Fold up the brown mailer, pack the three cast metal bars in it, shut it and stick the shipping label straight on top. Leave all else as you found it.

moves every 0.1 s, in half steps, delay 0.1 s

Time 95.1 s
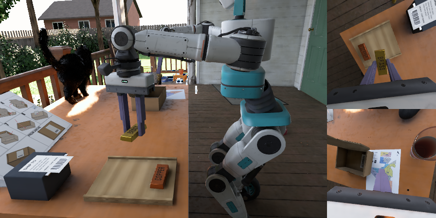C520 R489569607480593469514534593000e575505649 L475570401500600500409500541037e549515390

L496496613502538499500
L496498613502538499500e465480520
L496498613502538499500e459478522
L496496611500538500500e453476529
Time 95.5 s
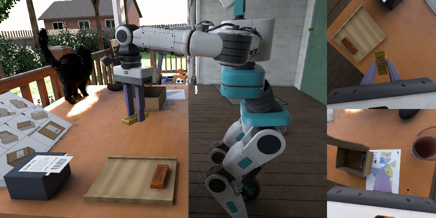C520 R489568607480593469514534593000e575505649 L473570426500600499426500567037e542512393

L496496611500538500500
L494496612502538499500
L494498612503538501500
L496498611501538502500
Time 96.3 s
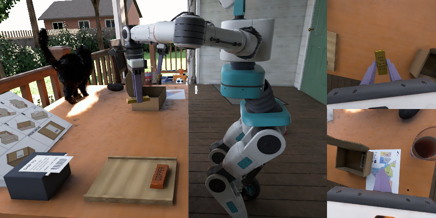C520 R489569607480593469514534593000e575505649 L470570476501600500476500597037e517502414

L496496611500538500500
L497498610500538500500
L502496611501536502500
L507496609503532501500
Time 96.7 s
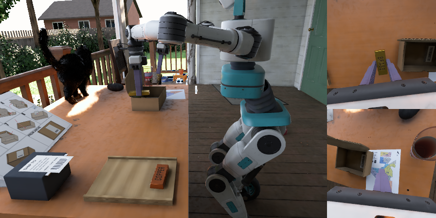C520 R489569607480593469514534593000e575505649 L469570500501600499505501600037e506500433

L514496608503520501500e478492588
L518498609e485488594
L521498610
L520500608
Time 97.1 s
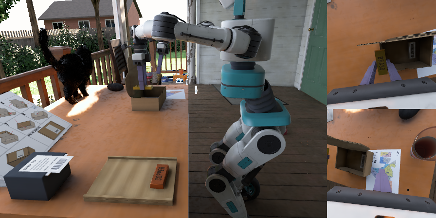C520 R489569607480593469514534593000e575505649 L472570525500600500518500598037e501499453

L519506606
L519520600
L515554572
L507586540
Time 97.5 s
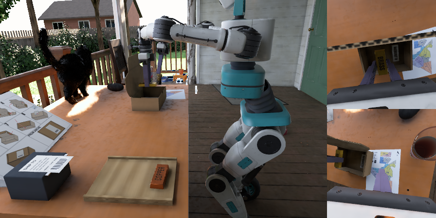C520 R489569607480593469514534593000e575505649 L477574548500600500518500598037e501501475

L501604515
L499602503
L499568498
L501532497
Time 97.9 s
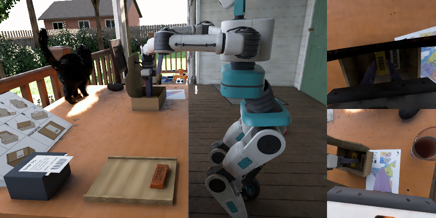C520 R489569607480593469514534593000e575505649 L477596551501600500517500598037e501513481

L499516498
L499516498500500500510
L500510500
hold
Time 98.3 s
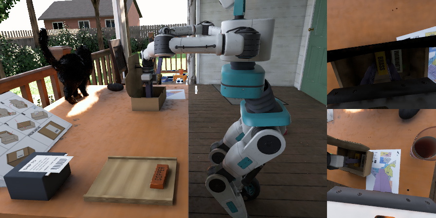C520 R489569607480593469514534593000e575505649 L477600551500600500517500598037e501516481

hold
hold
hold
L499454498
L499408498
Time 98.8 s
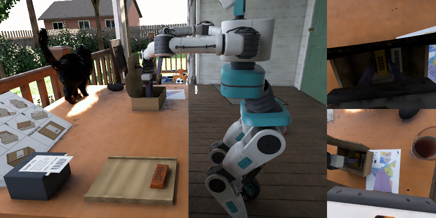C520 R489569607480593469514534593000e575505649 L477599551500600500517500598047e501516481

L500392496e502440489
L502402484e503442480
L505426451499494498500
L507456418499488498500
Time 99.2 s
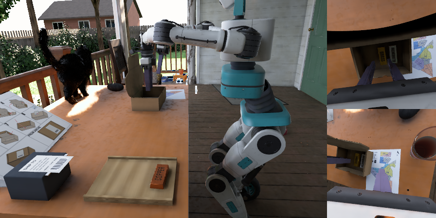C520 R489569607480593469514535593000e575505649 L477576548500600501517499599047e501504478

L507480401499480498500
L507494396499474498500
L508502394497470499500
L510504391497470499511e517494399
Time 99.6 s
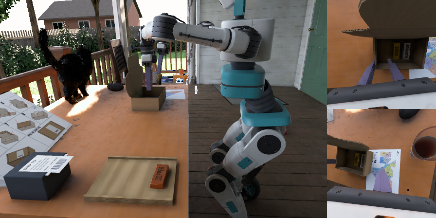C520 R489569607480593468514535593000e575505649 L479572526500600501500499600047e500500457

L510502391499470498500e524494401
L510502391499470498500e531500402
L508502394497470499500e537504407
L508502394497470499500e543508411
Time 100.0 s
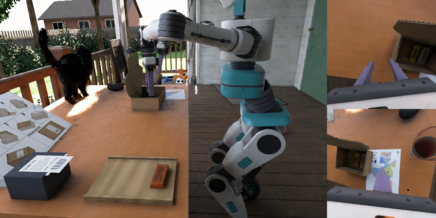C520 R489569607480593468514535593000e575505649 L482573502500600501477499597058e506499434

L508500394499470498500e548514413
L508502394499470498500e554516417
L508502394497470499500e559516424
L508500394497472499500e563520429
